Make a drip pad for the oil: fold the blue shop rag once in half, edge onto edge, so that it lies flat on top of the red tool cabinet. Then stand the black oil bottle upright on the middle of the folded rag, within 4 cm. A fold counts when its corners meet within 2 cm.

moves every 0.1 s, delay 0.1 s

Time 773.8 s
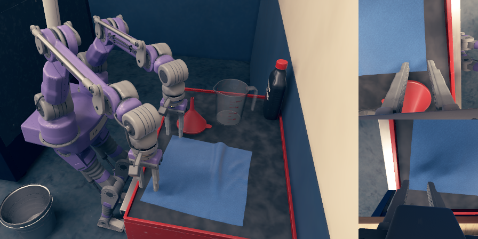C539 R475673384500600500596500472033e404595459 L492673441500600500404500528034e429612524

R500515501 L501515500
R500514500 L501514500
R500512500 L500512500
R500507500 L500507500
R500503500 L500503500
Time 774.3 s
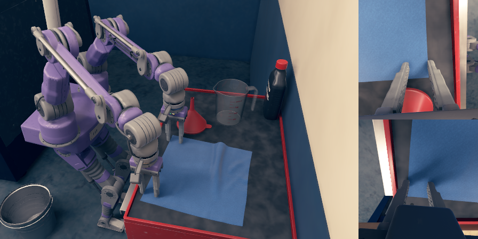C539 R475680384500600500596500472033e405596458 L492680441500600500404500528034e430612524

R500502500
hold
R500502500500500500494 L500502500500500500494
hold
hold
R501502500500500500494 L501502499500500500494
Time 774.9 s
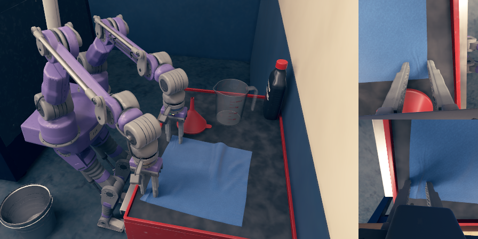C539 R474680384500600500596500472027e405596458 L492680441500600500404500528028e430612524

hold
R501502499500500500494 L501502499500500500494
hold
R501502500500500500495 L501502500500500500494
hold
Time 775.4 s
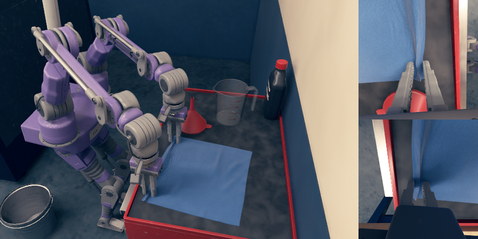C539 R475680384500600500596500472015e405596458 L492680441500600500404500528016e430612524

R501502499500500500497 L501502499500500500497
hold
R501502500500500500497 L500502500500500500497
hold
hold
